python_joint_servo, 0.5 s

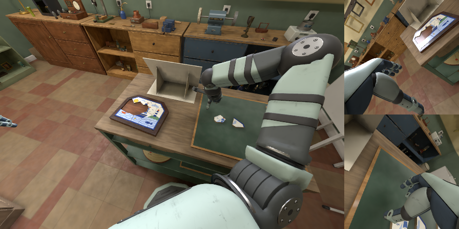R joints 141 38 22 113 69 4 32, 453 -401 74, -5 2 -100, 41 -91 -3, 41, tips 13 3 105, 13 76 105, 5 37 62, -8 34 55. L joints 169 71 47 100 80 -29 -88, 423 377 274, 1 0 -100, -87 50 -1, 81, tips 13 10 103, 18 -89 104, 3 -90 105, -11 -90 102. Torso joints 679. Base. Head -21 53. Camera 121 -27 565, 56 -22 -80, -37 -93 0
right.servo_j([2.458, 0.659, 0.384, 1.972, 1.208, 0.076, 0.557])
right.gripper.move(0.041)
right.move_thumb(0.013, 0.003, 0.105)
right.move_index(0.013, 0.076, 0.105)
right.move_middle(0.005, 0.037, 0.062)
right.move_ring(-0.008, 0.034, 0.055)
left.servo_j([2.946, 1.242, 0.817, 1.738, 1.400, -0.507, -1.543])
left.gripper.move(0.081)
left.move_thumb(0.013, 0.010, 0.103)
left.move_index(0.018, -0.089, 0.104)
left.move_middle(0.003, -0.090, 0.105)
left.move_ring(-0.011, -0.090, 0.102)
torso.move(0.679)
base.move(0.000, 0.000, 0.000)
head.move(-0.375, 0.919)

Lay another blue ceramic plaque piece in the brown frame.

right.servo_j([2.595, 0.712, 0.016, 1.900, 1.200, -0.058, 0.791])
right.move_thumb(0.013, 0.002, 0.105)
head.move(-0.376, 0.919)
